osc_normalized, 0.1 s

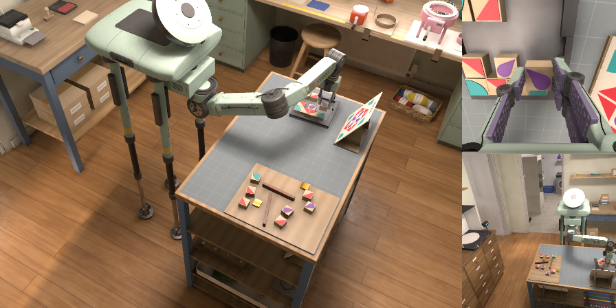R 669 357 82, 0 0 -100, 99 11 0, 35. Base. Camera 1055 -1203 1455, -32 57 -75, 86 51 2

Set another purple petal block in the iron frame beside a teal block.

[0.000, 0.000, -0.015, 0.000, 0.000, 0.000, 0.48, 0.000, 0.000, 0.000]
